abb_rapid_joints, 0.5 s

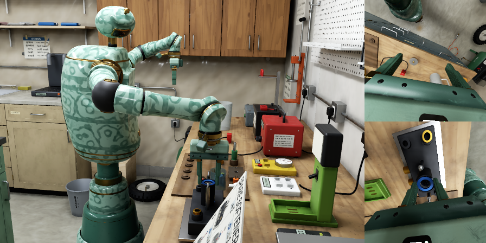R joints 79 83 -84 89 117 -97 -46, 398 -543 124, 0 0 -100, -99 14 0, 40. L joints 135 79 -107 130 157 -129 98, 309 341 310, 0 0 -100, 0 100 0, 110. Torso joints 414. Base. Camera 276 -1489 542, 4 97 -24, 100 -4 1
T_ROB_R: MoveAbsJ [79.0,82.6,-84.4,89.4,117.3,-96.7,-45.8], vmax, fine, tool0;
T_ROB_R: g_MoveTo 40.3;
T_ROB_L: MoveAbsJ [134.8,79.1,-107.3,129.8,157.0,-128.9,98.2], vmax, fine, tool0;
T_ROB_L: g_MoveTo 110.0;
Set_torso [414.3];
Set_base [0.0,0.0,0.0];

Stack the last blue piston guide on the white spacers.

T_ROB_R: MoveAbsJ [78.6,82.6,-84.6,89.4,116.9,-95.9,-46.2], vmax, fine, tool0;
T_ROB_R: g_MoveTo 50.3;
Set_base [0.0,-0.2,0.0];
